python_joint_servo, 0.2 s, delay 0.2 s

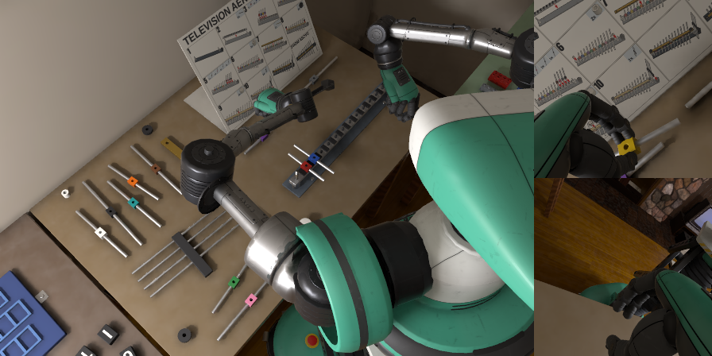R joints 101 28 -113 72 118 -107 -155, 463 -193 916, -3 0 -100, -96 -27 3, 28, tips 15 25 124, 24 68 125, 6 68 125, -10 40 66, -22 39 60. L joints 89 28 -106 89 37 -71 99, 597 104 852, 11 4 -99, -93 -35 -12, 13, tips 15 -32 124, 23 -60 126, 7 -61 125, -10 -40 60, -21 -39 54. Torso joints 269. Base. Camera -100 360 1835, 46 -16 -87, -33 -95 0
right.servo_j([1.762, 0.492, -1.967, 1.253, 2.058, -1.871, -2.700])
right.gripper.move(0.028)
right.move_thumb(0.015, 0.025, 0.124)
right.move_index(0.024, 0.068, 0.125)
right.move_middle(0.006, 0.068, 0.125)
right.move_ring(-0.010, 0.040, 0.066)
right.move_little(-0.022, 0.039, 0.060)
left.servo_j([1.549, 0.493, -1.859, 1.555, 0.652, -1.247, 1.734])
left.gripper.move(0.013)
left.move_thumb(0.015, -0.032, 0.124)
left.move_index(0.023, -0.060, 0.126)
left.move_middle(0.007, -0.061, 0.125)
left.move_ring(-0.010, -0.040, 0.060)
left.move_little(-0.021, -0.039, 0.054)
torso.move(0.269)
base.move(0.000, 0.000, 0.000)

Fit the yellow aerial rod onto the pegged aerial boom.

right.move_ring(-0.010, 0.041, 0.066)
right.move_little(-0.021, 0.039, 0.059)
left.servo_j([1.653, 0.695, -1.926, 1.844, 0.661, -0.919, 1.373])
left.gripper.move(0.000)
left.move_thumb(0.017, -0.049, 0.119)
left.move_index(0.022, -0.051, 0.122)
left.move_middle(0.006, -0.054, 0.122)
left.move_ring(-0.010, -0.041, 0.057)
left.move_little(-0.021, -0.040, 0.052)
